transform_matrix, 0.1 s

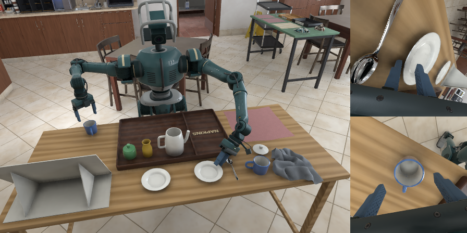R 222 -462 121, 1 0 -100, -64 77 -1, 94. L 652 201 25, 30 -64 -71, 31 -64 71, 27. Base. Camera 1436 -107 863, -82 11 -56, 16 99 -4
right matrix: -0.767 -0.642 0.011 0.222 -0.642 0.767 -0.004 -0.462 -0.005 -0.010 -1.000 0.121; gripper: 0.094
left matrix: 0.903 0.307 0.301 0.652 0.430 -0.639 -0.638 0.201 -0.004 0.706 -0.709 0.025; gripper: 0.027
base: 0.000 0.000 0.000

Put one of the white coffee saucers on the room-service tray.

left matrix: 0.902 0.308 0.302 0.653 0.431 -0.638 -0.638 0.197 -0.003 0.706 -0.708 0.025
